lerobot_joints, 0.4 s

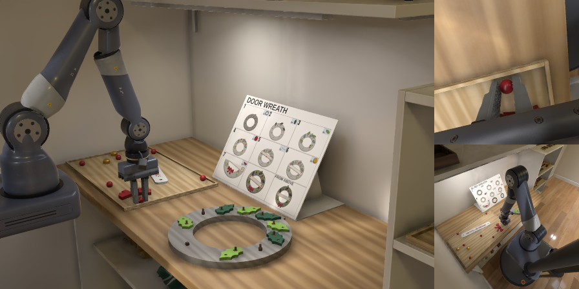R joints 5 44 119 0 17 -96, 362 -24 821, 0 0 -100, -100 -4 0, 20. Torso joints 538. Base. Camera -245 -1414 1460, 51 80 -30, 84 -54 -3
{"j1.pos": 4.5, "j2.pos": 44.4, "j3.pos": 118.7, "j4.pos": -0.2, "j5.pos": 17.1, "j6.pos": -96.4, "grip.pos": 18, "t1.pos": 537.9, "forward.pos": 0.0, "left.pos": 0.0, "turn_left.pos": 0.0}

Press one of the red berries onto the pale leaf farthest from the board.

{"j1.pos": 7.9, "j2.pos": 34.7, "j3.pos": 118.6, "j4.pos": -0.2, "j5.pos": 26.8, "j6.pos": -96.8, "grip.pos": 15, "t1.pos": 537.9, "forward.pos": 0.0, "left.pos": 0.0, "turn_left.pos": 0.0}
